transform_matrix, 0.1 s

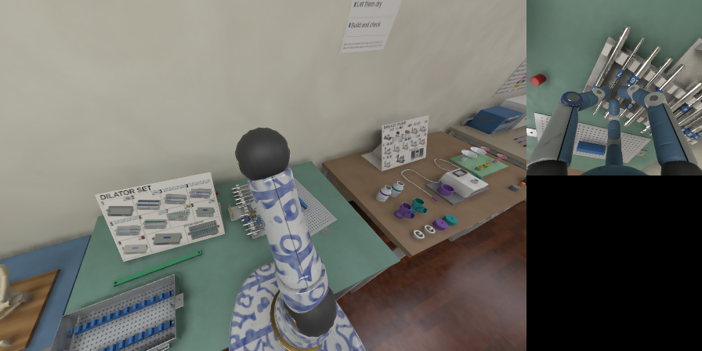R 430 -23 60, 0 0 -100, 100 1 0, 12, tips 0 -14 146, 12 7 146, -12 7 147. Base. Camera 16 123 768, 67 -25 -70, -34 -94 0
matrix: -0.009 1.000 0.000 0.430 1.000 0.009 -0.001 -0.023 -0.001 0.000 -1.000 0.060; gripper: 0.012; thumb: 0.000 -0.014 0.146; index: 0.012 0.007 0.146; middle: -0.012 0.007 0.147
base: 0.000 0.000 0.000

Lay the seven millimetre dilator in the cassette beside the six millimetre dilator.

matrix: -0.007 1.000 0.001 0.431 1.000 0.007 -0.001 -0.025 -0.001 0.001 -1.000 0.039; gripper: 0.013; index: 0.013 0.008 0.146; middle: -0.012 0.008 0.147
